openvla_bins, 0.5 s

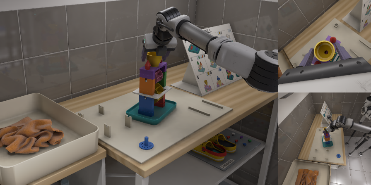R 56 -133 1240, -17 45 88, 97 -6 22, 70. Base. Camera 590, 2 -92 -38

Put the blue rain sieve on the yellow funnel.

133 128 68 123 119 123 163 128 128 128
